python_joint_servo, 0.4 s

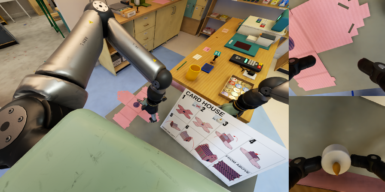R joints 100 40 -123 92 -62 10 44, 553 -259 55, -2 6 -100, -15 99 6, 34, tips 0 -27 129, 23 94 136, 0 24 131, -23 94 136. L joints 104 24 -119 130 -71 -2 -114, 356 138 84, -3 12 -99, -60 -80 -8, 57, tips 0 38 136, 23 -99 132, 0 -37 137, -23 -102 129. Torso joints 757. Base. Camera 118 33 652, 49 27 -83, 48 -88 0
right.servo_j([1.754, 0.693, -2.143, 1.608, -1.074, 0.175, 0.762])
right.gripper.move(0.034)
right.move_thumb(0.000, -0.027, 0.129)
right.move_index(0.023, 0.094, 0.136)
right.move_middle(0.000, 0.024, 0.131)
right.move_ring(-0.023, 0.094, 0.136)
left.servo_j([1.814, 0.420, -2.071, 2.273, -1.238, -0.028, -1.997])
left.gripper.move(0.057)
left.move_thumb(0.000, 0.038, 0.136)
left.move_index(0.023, -0.099, 0.132)
left.move_middle(0.000, -0.037, 0.137)
left.move_ring(-0.023, -0.102, 0.129)
torso.move(0.757)
base.move(0.000, 0.000, 0.000)

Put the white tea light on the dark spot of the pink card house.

right.servo_j([1.752, 0.690, -2.141, 1.610, -1.074, 0.173, 0.766])
right.gripper.move(0.019)
right.move_thumb(0.000, -0.025, 0.128)
right.move_index(0.023, 0.094, 0.135)
right.move_middle(0.000, 0.020, 0.129)
right.move_ring(-0.023, 0.094, 0.135)
left.gripper.move(0.058)
left.move_thumb(0.000, 0.039, 0.136)
left.move_index(0.023, -0.103, 0.129)
left.move_middle(0.000, -0.037, 0.138)
